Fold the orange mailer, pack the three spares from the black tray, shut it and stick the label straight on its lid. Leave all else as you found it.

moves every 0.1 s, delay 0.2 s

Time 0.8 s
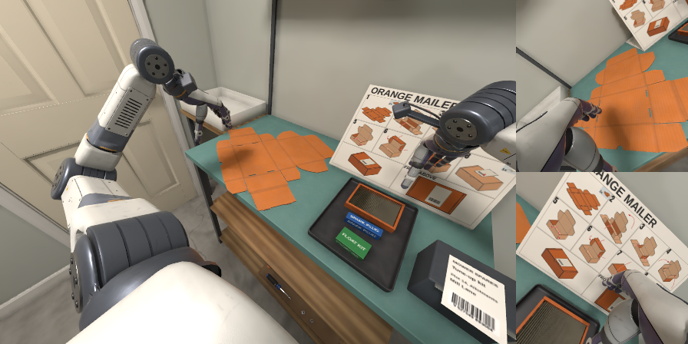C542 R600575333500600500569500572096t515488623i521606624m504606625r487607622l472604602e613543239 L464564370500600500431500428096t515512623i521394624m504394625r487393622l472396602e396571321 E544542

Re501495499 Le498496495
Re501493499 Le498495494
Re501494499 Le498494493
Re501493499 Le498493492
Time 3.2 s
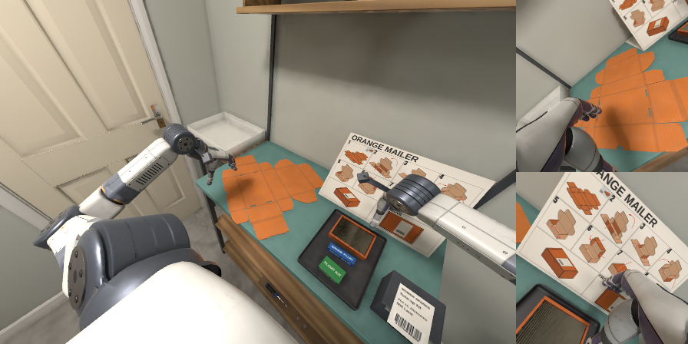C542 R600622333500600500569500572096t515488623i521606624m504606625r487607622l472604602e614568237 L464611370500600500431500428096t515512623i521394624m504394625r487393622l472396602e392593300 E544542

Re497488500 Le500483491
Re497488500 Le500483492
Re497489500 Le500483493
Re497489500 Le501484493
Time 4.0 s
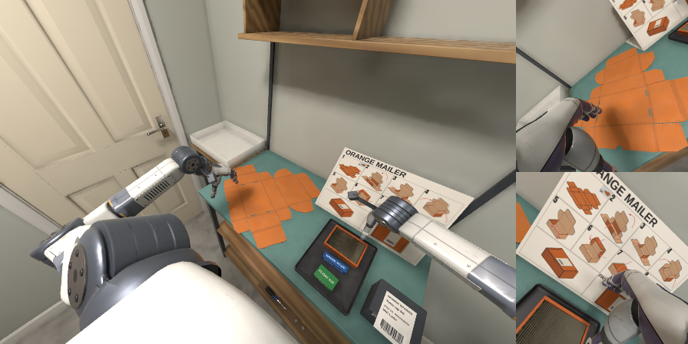C542 R600640333500600500569500572096t515488623i521606624m504606625r487607622l472604602e611577237 L464630370500600500431500428096t515512623i521394624m504394625r487393622l472396602e392598294 E544542

R500499500e498493500 Le501490497
Re498493500 Le501491497
Re498494500 Le501492497
hold
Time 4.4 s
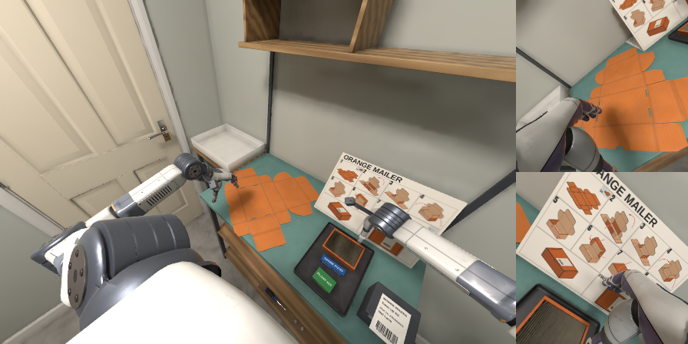C542 R600646333500600500569500572096t515488623i521606624m504606625r487607622l472604602e610580238 L464636370500600500431500428096t515512623i521394624m504394625r487393622l472396602e393599293 E544542

Re498496500 Le501495498
hold
hold
hold
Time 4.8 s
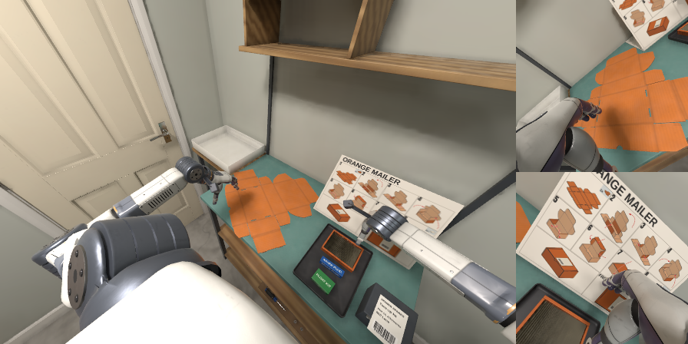C542 R600650333500600500569500572096t515488623i521606624m504606625r487607622l472604602e609582238 L464639370500600500431500428096t515512623i521394624m504394625r487393622l472396602e393600292 E544542

hold
L500499500
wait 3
R497501499500500502500
R492504498501501506500
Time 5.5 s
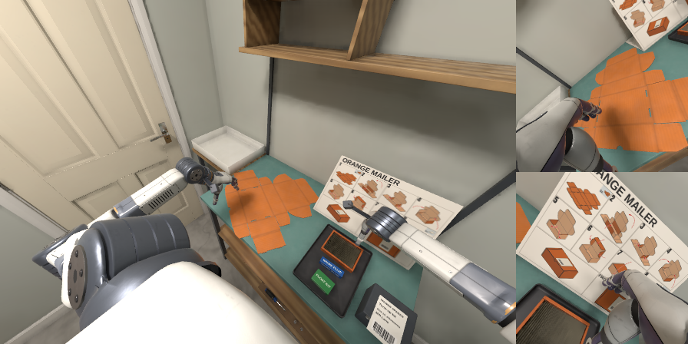C542 R600650333500600500569500572096t515488623i521606624m504606625r487607622l472604602e609581238 L464639370500600500431500428096t515512623i521394624m504394625r487393622l472396602e393599292 E544542

R484508497502502511500
R477511496502504516500e500506494
R469512495503505522500e500509492
R463511494504507527500e501512489
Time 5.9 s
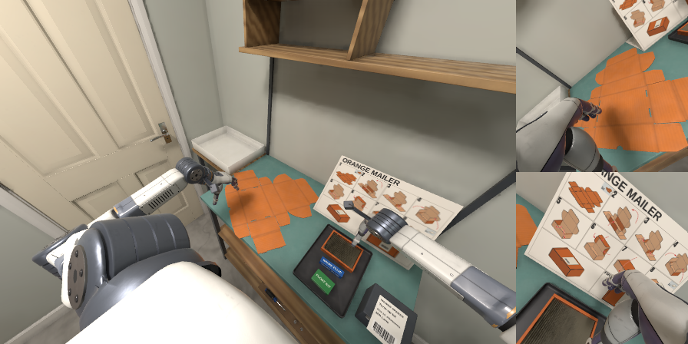C542 R595652332490599502570506571096t515488623i521606624m504606625r487607622l472604602e609583237 L464639370500600500431500428096t515512623i521394624m504394625r487393622l472396602e393599292 E544542

R457510494504509531500e500518485
R454504494505512536500e500519483
R452497495505514540500e500520480
R453489495505517544500e500521478
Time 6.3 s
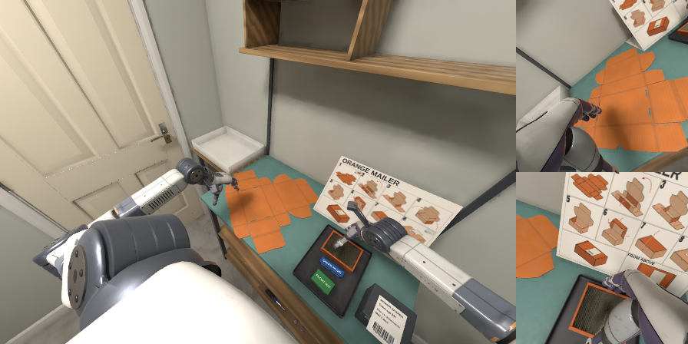C542 R578657330454588510571530564096t515488623i521606624m504606625r487607622l472604602e609588233 L464640370500600500431500428096t515512623i521394624m504394625r487393622l472396602e393600291 E544542

R456479498505520548500e499522476
R464470500504525553500e498522473
R475460503502529556500e497522472
R489453505500532560500e496521471
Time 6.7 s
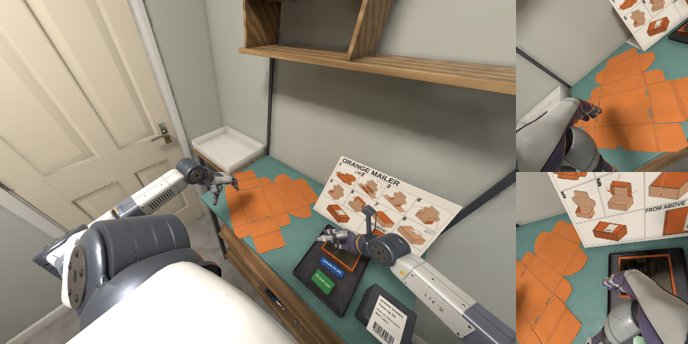C542 R558649330416545532555566551096t515488623i521606624m504606625r487607622l472604602e609596224 L464640370500600500431500428096t515512623i521394624m504394625r487393622l472396602e393600291 E544542

R505448506499534564500e495520470
R522447505497536569500e494519469
R539451502494538573500
R552460497492537576500
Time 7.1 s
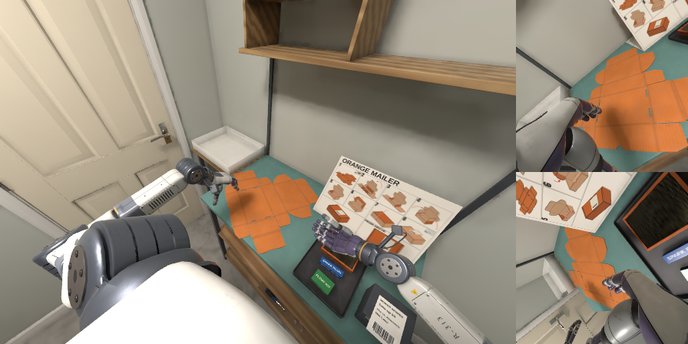C542 R556628333431476569504593536096t515488623i521606624m504606625r487607622l472604602e607605213 L464640370500600500431500428096t515512623i521394624m504394625r487393622l472396602e393600291 E544542

R559472491493535577500
R562486485494533577500
R560498478495531576500e490513472
R553509473496529572500e493509475
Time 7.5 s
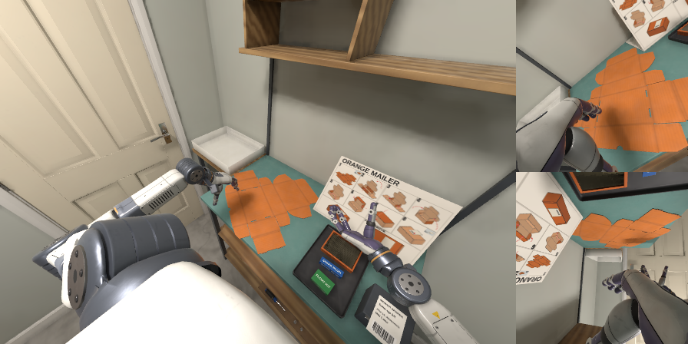C542 R580613332517455588435561544096t515488623i521606624m504606625r487607622l472604602e606610201 L464640370500600500431500428096t515512623i521394624m504394625r487393622l472396602e393600291 E544542

R545518469497528569500e493507476
R536526466498528566500e492508477
R527528464498528562500e492506478
R519530462499527558500e493505479
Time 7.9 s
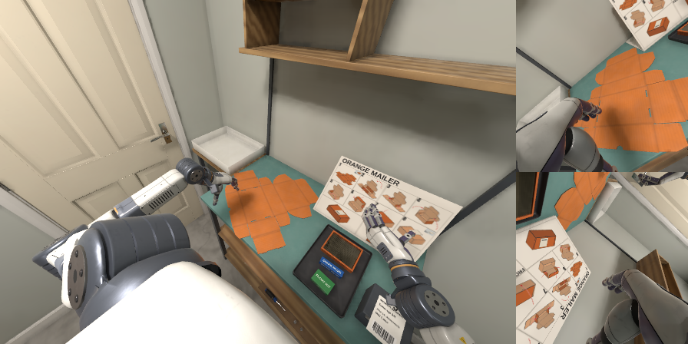C542 R603619321571509570431492572096t515488623i521606624m504606625r487607622l472604602e603614191 L464640370500600500431500428096t515512623i521394624m504394625r487393622l472396602e393600291 E544542

R511530463499526553500e494503480
R504529464499525548500e495502482
R499525466498523543500e495501484
R495522469497521537500e496501486
